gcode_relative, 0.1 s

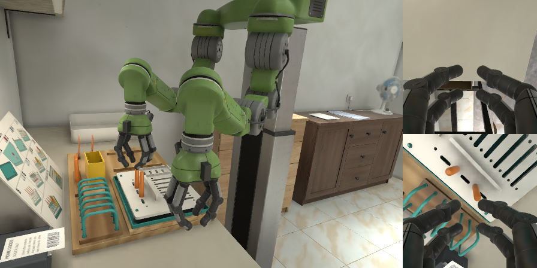R 480 148 957, 1 0 -100, -71 71 -1, 21, tips 19 -19 147, 18 19 146, -18 18 146, -18 -18 147. L 437 460 956, 0 0 -100, -100 1 0, 18, tips 18 16 146, 18 -17 147, -18 -17 147, -18 17 147. Base. Camera 653 882 1274, -45 -85 -28, -89 45 7

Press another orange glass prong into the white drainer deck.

T1 G91 G1 X12.6 Y-16.6 Z0.3 A0.0 B0.0 C0.0 S21.4
T2 G91 G1 X0.0 Y0.0 Z0.0 A0.0 B0.0 C0.0 S17.4
